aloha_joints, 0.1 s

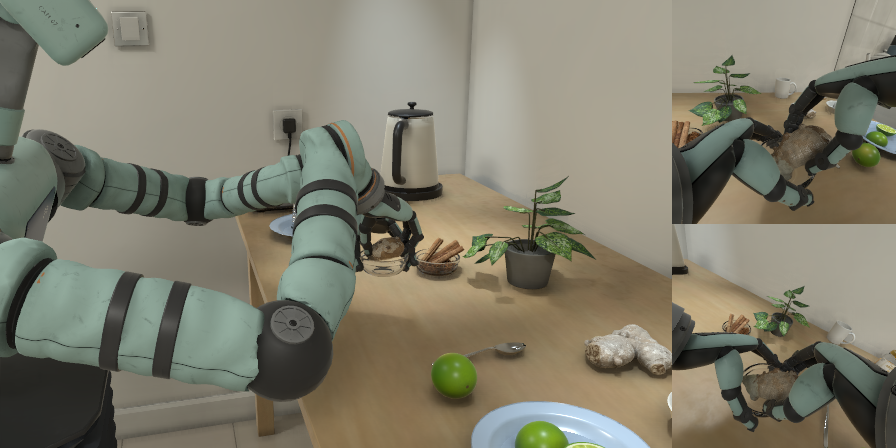R joints 87 33 -39 98 78 -104 106, 629 20 124, 0 39 -92, 100 0 0, 36, tips 12 16 104, 18 64 105, 4 64 105. L joints 71 49 -37 105 74 -61 97, 631 31 96, -2 -77 -63, -100 0 3, 66, tips 12 -1 104, 17 -84 106, 4 -74 105. Torso joints 92. Camera 351 -819 432, 23 93 -29, 97 -24 -1
[1.234, 0.860, -0.648, 1.833, 1.288, -1.065, 1.686, 0.81, 0.012, -0.001, 0.104, 0.017, -0.084, 0.106, 0.004, -0.074, 0.105, 1.516, 0.573, -0.674, 1.708, 1.359, -1.824, 1.849, 0.44, 0.012, 0.016, 0.104, 0.018, 0.064, 0.105, 0.004, 0.064, 0.105, 0.092]

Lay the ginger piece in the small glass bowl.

[1.236, 0.858, -0.650, 1.834, 1.286, -1.068, 1.690, 0.63, 0.014, -0.014, 0.105, 0.017, -0.072, 0.108, 0.004, -0.070, 0.105, 1.515, 0.571, -0.675, 1.707, 1.358, -1.822, 1.849, 0.46, 0.012, 0.015, 0.104, 0.018, 0.065, 0.105, 0.004, 0.065, 0.105, 0.092]
